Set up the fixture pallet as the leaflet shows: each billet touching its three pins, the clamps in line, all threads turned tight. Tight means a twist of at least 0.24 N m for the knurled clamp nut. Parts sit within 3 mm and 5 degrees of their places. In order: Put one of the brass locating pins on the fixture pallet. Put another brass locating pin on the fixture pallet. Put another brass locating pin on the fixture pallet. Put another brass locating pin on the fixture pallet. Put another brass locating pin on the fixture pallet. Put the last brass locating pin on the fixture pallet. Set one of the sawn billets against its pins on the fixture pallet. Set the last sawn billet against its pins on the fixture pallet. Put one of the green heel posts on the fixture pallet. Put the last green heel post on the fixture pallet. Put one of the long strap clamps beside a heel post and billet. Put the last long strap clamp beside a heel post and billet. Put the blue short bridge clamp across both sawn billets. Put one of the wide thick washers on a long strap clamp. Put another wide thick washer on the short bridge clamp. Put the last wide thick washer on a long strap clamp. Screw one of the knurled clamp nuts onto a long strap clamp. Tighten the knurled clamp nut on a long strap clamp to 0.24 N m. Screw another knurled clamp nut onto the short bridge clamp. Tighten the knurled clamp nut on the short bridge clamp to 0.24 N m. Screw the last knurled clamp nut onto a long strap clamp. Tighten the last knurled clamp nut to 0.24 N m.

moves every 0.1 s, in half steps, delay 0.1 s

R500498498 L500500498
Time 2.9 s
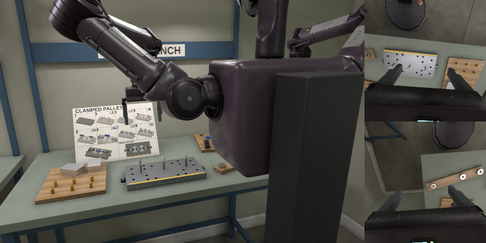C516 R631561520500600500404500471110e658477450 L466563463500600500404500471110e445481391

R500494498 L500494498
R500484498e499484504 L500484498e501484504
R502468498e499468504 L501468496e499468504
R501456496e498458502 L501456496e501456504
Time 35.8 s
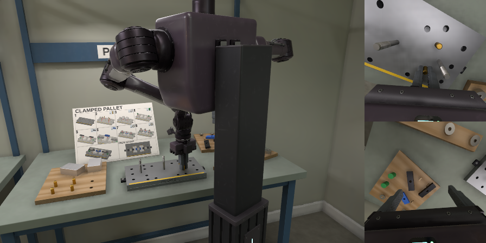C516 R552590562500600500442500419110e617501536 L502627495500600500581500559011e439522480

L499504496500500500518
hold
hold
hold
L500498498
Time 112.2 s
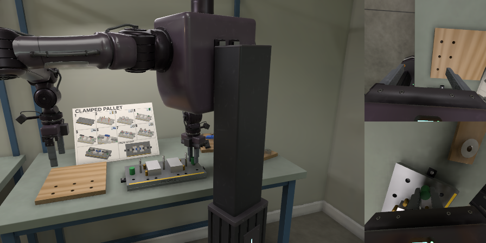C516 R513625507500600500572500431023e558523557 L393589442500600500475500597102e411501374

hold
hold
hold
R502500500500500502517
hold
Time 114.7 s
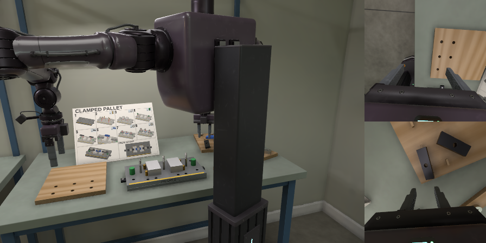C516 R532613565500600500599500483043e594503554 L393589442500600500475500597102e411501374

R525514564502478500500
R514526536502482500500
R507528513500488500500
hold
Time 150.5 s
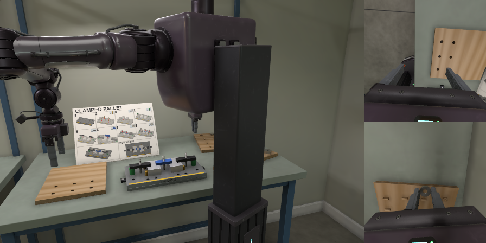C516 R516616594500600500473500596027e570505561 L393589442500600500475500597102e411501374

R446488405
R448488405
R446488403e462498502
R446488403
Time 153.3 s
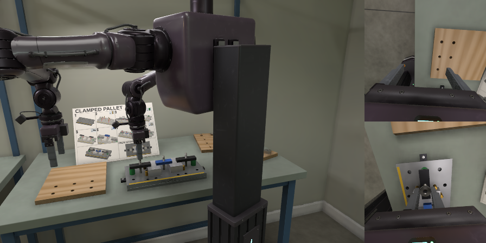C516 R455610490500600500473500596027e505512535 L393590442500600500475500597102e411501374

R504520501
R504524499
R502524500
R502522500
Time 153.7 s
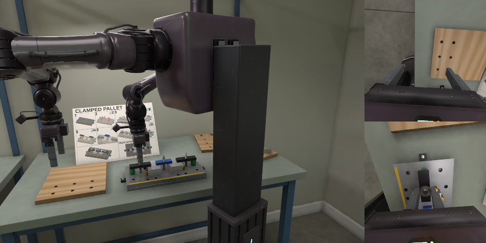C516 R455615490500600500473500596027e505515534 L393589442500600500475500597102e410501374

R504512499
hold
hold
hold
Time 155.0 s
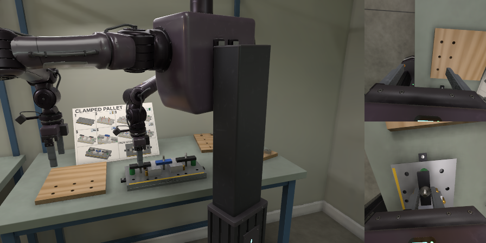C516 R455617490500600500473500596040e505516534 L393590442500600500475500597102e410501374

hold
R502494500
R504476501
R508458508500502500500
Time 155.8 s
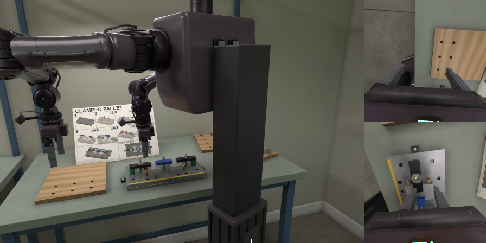C516 R463609501500600500477500597041e515510544 L393590442500600500475500597102e410501374

R564500586500506500500
R564500584500506500500
R565502582500506500500
R566502584500506500500
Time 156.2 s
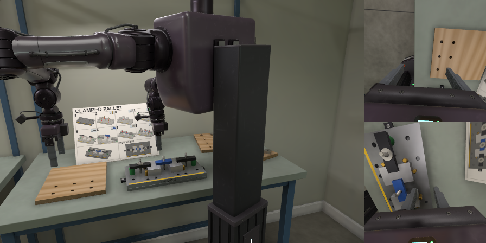C516 R477610520500600500481500598041e533507555 L393589442500600500475500597102e411501374

R564500584500506500500
R564500586500506500500
R564500584500506500500
R564500584502506500500e572484511
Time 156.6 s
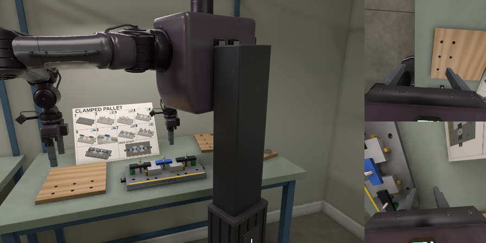C516 R490610539500600500486500599041e552505561 L393589442500600500475500597102e411501374

R564502584502506500500e567484506
R564500584500506500500e566486502
R564500586500506500500
R564502586500506500500
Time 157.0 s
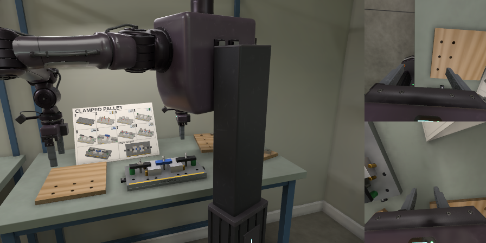C516 R504610558500600500490500600041e567501561 L393590442500600500475500597102e411501374

R564500584500506500500
R566500584500506500500
R564500584500506500500
R564500584502506500500
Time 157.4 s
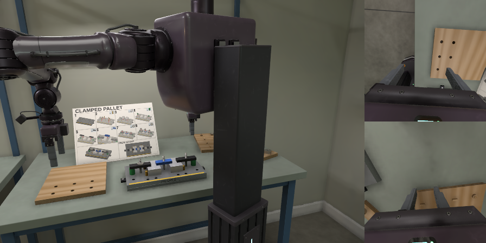C516 R518611577500600500495500600041e578501559 L393589442500600500475500597102e411501374

R564500584502506500500
R562500585500508500500e507496496
R562500585500508500500e498496500
R562500585502506500500e497508503
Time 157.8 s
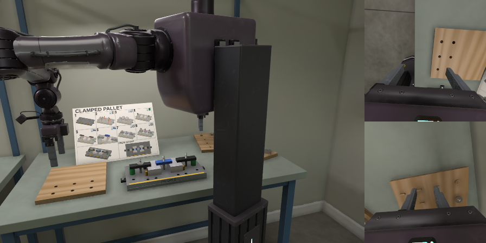C516 R531611596500600500500500600041e581500558 L393589442500600500475500597102e411502374

R564500584502506500500e494518501
R563502582500506500500
R560504577500506500500
R552508568
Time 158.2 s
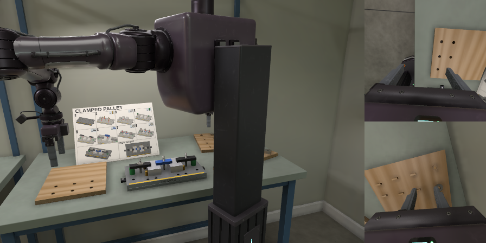C516 R545612614500600500505500600041e579504559 L393589442500600500475500597102e411502374

R534522544502504500500
R515530521502504500500
R505522505
hold
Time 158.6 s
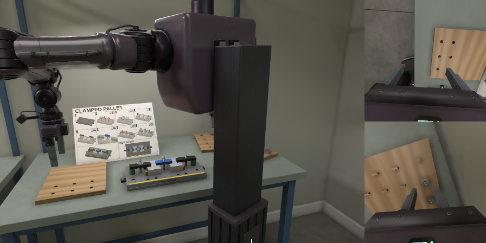C516 R549617621500600500507500600041e573508560 L393589443500600500475500597102e411502374

hold
hold
hold
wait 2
R499498496
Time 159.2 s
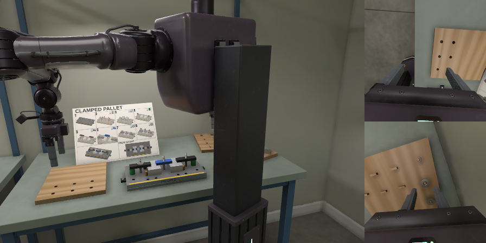C516 R549617621500600500507500600041e573508560 L393589442500600500475500597102e411502374

hold
hold
hold
R500522498
R498544498
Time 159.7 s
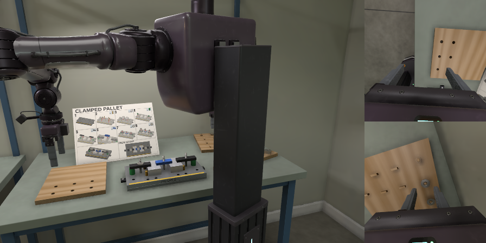C516 R549617621500600501507500600041e572510560 L393589442500600500475500597102e411502374

R498550498
R498542498
R500524498
R502506498
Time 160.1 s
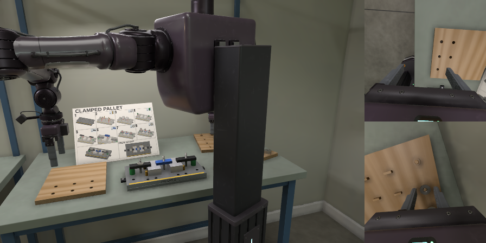C516 R548628621500600500507500600041e567516559 L393589443500600500475500597102e411502374

hold
R503498495500500500460
hold
hold
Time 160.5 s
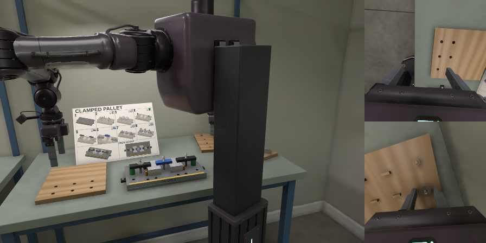C516 R549628621500600500507500600041e567516559 L393589442500600500475500597102e411502374

R500498498
hold
hold
hold
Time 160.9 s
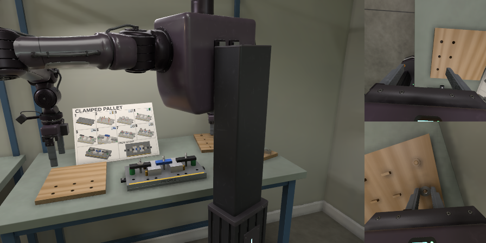C516 R548628621500600500507500600026e567517559 L393589442500600500475500597102e411502374

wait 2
R502486498
R501474496
R495460487500498500500
R490454472500496500500
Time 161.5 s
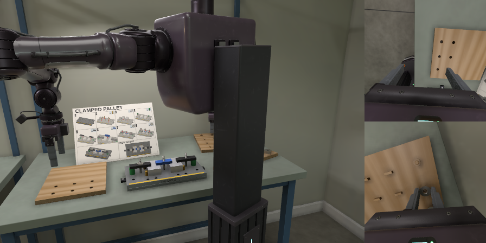C516 R548623620500600500506500600026e570512560 L393589443500600500475500597102e411502374

R474462446500494500500
R462476420500494500500
R453484410500494500500
R451486407498494500500
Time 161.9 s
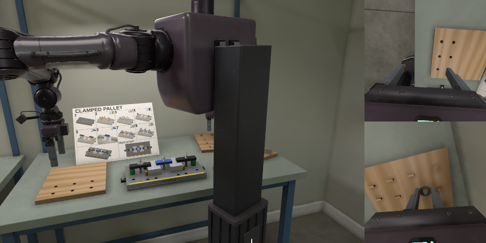C516 R540617605500600501502499600026e581505558 L394589442500600500475500597102e411502374

R449488407498492500500
R449488407498492500500
R451488407500494500500
R451488407500494500500e487494505
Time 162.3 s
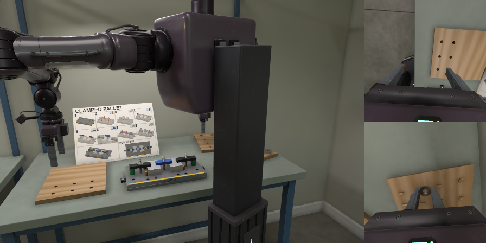C516 R528615585500600501496499600026e584504557 L393589442500600500475500597102e411502374

R451488407498494500500
R451488407498492500500
R452488406500492500500
R451488407500494500500
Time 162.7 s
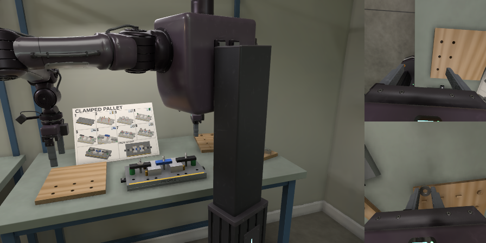C516 R517612564500600501491499600026e580504559 L393589442500600500475500597102e411502374

R451488408498494500500
R451488408498492500500
R453488408500492500500e434504508
R452488406500494500500e428506506
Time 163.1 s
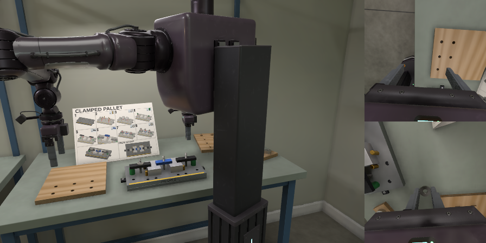C516 R506610544500600500486500599026e569505561 L393589442500600500475500597102e411502374

R451488408500494500500e418506502
R451488408500492500500
R451488408500492500500
R453488408498494500500
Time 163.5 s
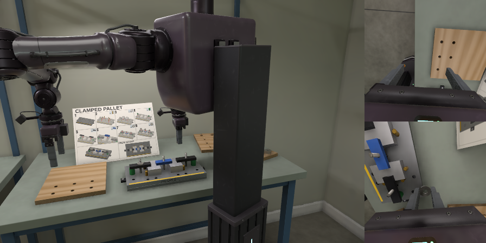C516 R494607524500600500480500598026e550507560 L393590442500600500475500597102e411501374

R453488408498494502500
R453488408500492502500e399494469
R456492413500492500500e397484461
R461498427500494500500
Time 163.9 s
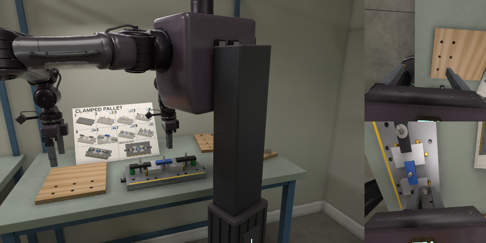C516 R483605504500600500475500597026e529507554 L393589442500600500475500597102e411501374

R475516450500496500500
R490528475
R500520492498498502500
R504506499
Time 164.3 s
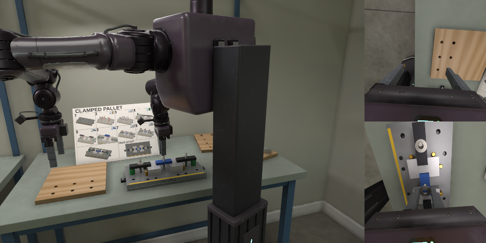C516 R479609497500600500473500596026e522510549 L393590442500600500475500597102e411501374

hold
hold
R502500500
R504504501
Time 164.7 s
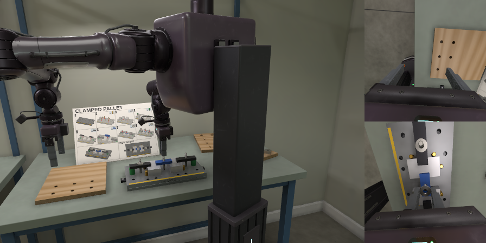C516 R480610497500600500473500596026e522510549 L393589442500600500475500597102e411501374

R504510501
R504514501
R504520499
R504524499
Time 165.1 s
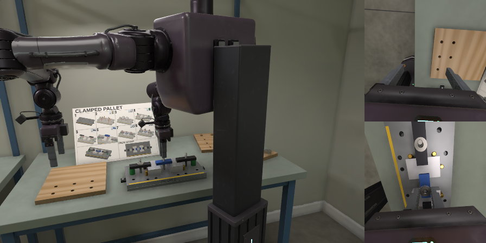C516 R480613497500600500473500596026e522512549 L393589442500600500475500597102e411501374

R502524500
R502520500
R504512499
hold
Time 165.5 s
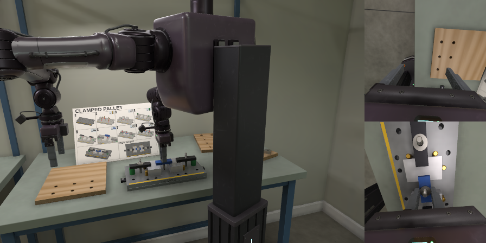C516 R480617497500600500473500596026e522515548 L393590442500600500475500597102e411501374

hold
R504500499500500498514
hold
hold
hold
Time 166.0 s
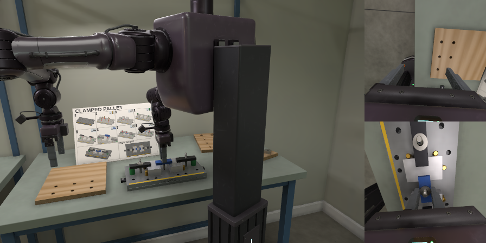C516 R480617497500600500473500596028e521515548 L393590442500600500475500597102e411501374

hold
hold
R502486502
R505464505500502502500
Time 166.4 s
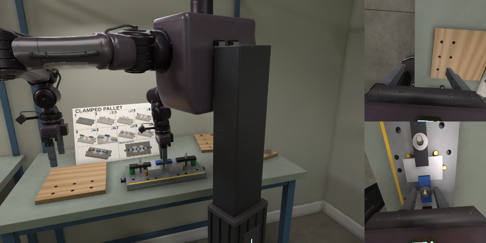C516 R480617497500600500473500596040e521514549 L393590442500600500475500597102e411501374

R517456521500506502500
R535466546500508500500
R550482567500508500500
R559494581500510500500
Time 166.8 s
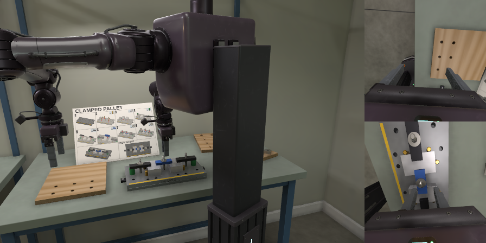C516 R484609504500600500477500597040e532509555 L393590442500600500475500597102e411501374

R562500587500510500500
R562502587500510500500e594478524
R564502586500510500500e594476516
R564500586500510500500
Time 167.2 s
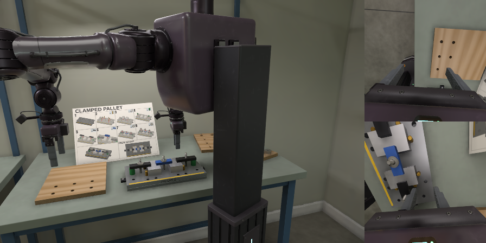C516 R498610523500600500485500599040e554504561 L393589443500600500475500597102e411501374

R564500586500510500500
R563500588500510500500
R563502588500510498500
R563502588502510500500
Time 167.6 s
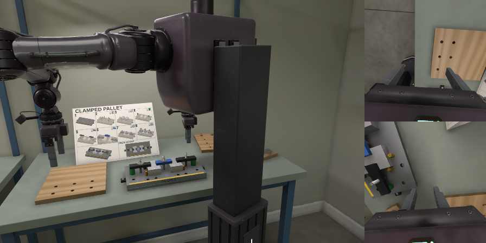C516 R511610543500600500492500600040e574501560 L393589442500600500475500597102e411502374

R562502587502510500500
R562500587500510500500e563504480
R563500588500508500500
R564502586500508500500
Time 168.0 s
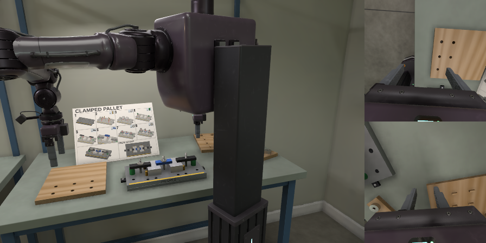C516 R525610562500600500500500600040e589501556 L393589442500600500475500597102e411502374

R562500587502510500500
R563500588502510500500
R562500587500510500500
R562500587500510500500
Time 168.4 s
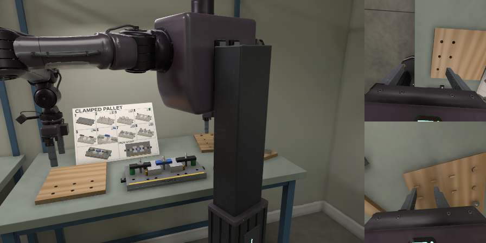C516 R539611582500600500507500600040e595502553 L393589442500600500475500597102e411502374

R560500587502510500500
R560500587502510500500e483496508
R562500585500510500500
R562500587500510500500
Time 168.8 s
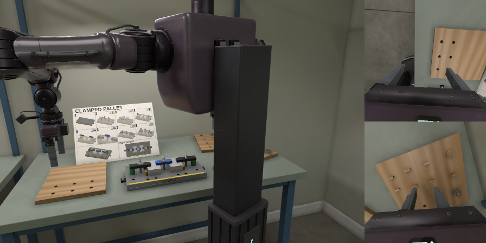C516 R552611601500600500514500599040e593501554 L393589442500600500475500597102e411501374

R559502583502510500500
R556506578502510500500e453528519
R544514560502508500500
R526528533502506500500
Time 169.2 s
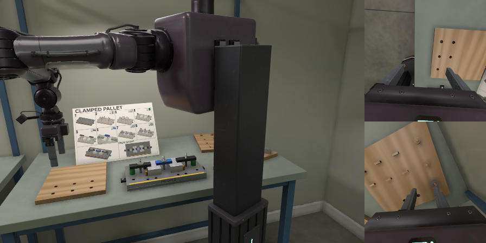C516 R564612620500600500522500598040e584506557 L393589442500600500475500597102e411501374

R511526514502504500500
R504514501
hold
hold
